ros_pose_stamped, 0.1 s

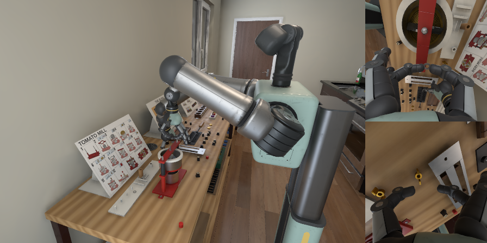R 599 -266 43, -13 -24 -96, -46 -84 28, 41, tips 0 -30 129, 23 103 129, 0 29 130, -23 102 129. L 507 -61 220, 0 0 -100, 100 6 0, 9, tips 0 15 129, 23 -77 145, 0 -11 130, -23 -79 145. Base. Camera 157 804 676, 30 -88 -36, -95 -33 1
right_pose: {position: {x: 0.5991, y: -0.2664, z: 0.0429}, orientation: {x: 0.959, y: -0.245, z: -0.035, w: 0.135}}
right_gripper: {position: 0.0415}
right_thumb: {thumb_x: 0.0000, thumb_y: -0.0304, thumb_z: 0.1287}
right_index: {index_x: 0.0230, index_y: 0.1028, index_z: 0.1289}
right_middle: {middle_x: 0.0000, middle_y: 0.0288, middle_z: 0.1304}
right_ring: {ring_x: -0.0230, ring_y: 0.1025, ring_z: 0.1291}
left_pose: {position: {x: 0.5070, y: -0.0608, z: 0.2200}, orientation: {x: 0.687, y: 0.727, z: -0.001, w: 0.000}}
left_gripper: {position: 0.0087}
left_thumb: {thumb_x: 0.0000, thumb_y: 0.0154, thumb_z: 0.1287}
left_index: {index_x: 0.0230, index_y: -0.0773, index_z: 0.1452}
left_middle: {middle_x: 0.0000, middle_y: -0.0110, middle_z: 0.1303}
left_ring: {ring_x: -0.0230, ring_y: -0.0788, ring_z: 0.1450}
base: {forward: 0.0000, left: 0.0000, turn_left: 0.000}

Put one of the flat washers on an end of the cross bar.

right_pose: {position: {x: 0.5989, y: -0.2662, z: 0.0437}, orientation: {x: 0.960, y: -0.245, z: -0.035, w: 0.135}}
right_thumb: {thumb_x: 0.0000, thumb_y: -0.0302, thumb_z: 0.1287}
right_index: {index_x: 0.0230, index_y: 0.1022, index_z: 0.1286}
right_middle: {middle_x: 0.0000, middle_y: 0.0289, middle_z: 0.1305}
right_ring: {ring_x: -0.0230, ring_y: 0.1024, ring_z: 0.1291}
left_pose: {position: {x: 0.4983, y: -0.0881, z: 0.2123}, orientation: {x: 0.703, y: 0.712, z: 0.000, w: 0.000}}
left_gripper: {position: 0.0000}
left_thumb: {thumb_x: 0.0000, thumb_y: 0.0104, thumb_z: 0.1257}
left_index: {index_x: 0.0230, index_y: -0.0781, index_z: 0.1451}
left_middle: {middle_x: 0.0000, middle_y: -0.0033, middle_z: 0.1256}
left_ring: {ring_x: -0.0230, ring_y: -0.0785, ring_z: 0.1451}
base: {forward: 0.0000, left: -0.0002, turn_left: 0.000}
